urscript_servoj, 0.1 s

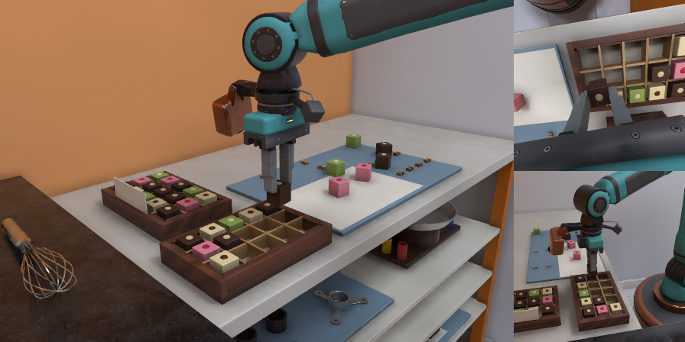R joints -41 1 105 0 74 20, 512 388 105, 1 0 -100, -36 93 0, 29. Camera -91 720 371, 85 -41 -34, -45 -89 -3
servoj([-0.7113, 0.0100, 1.8316, -0.0055, 1.2945, 0.3413])
rq_move(187)

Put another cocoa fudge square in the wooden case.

servoj([-0.7528, 0.0337, 1.8343, 0.0004, 1.2655, 0.4629])
rq_move(190)
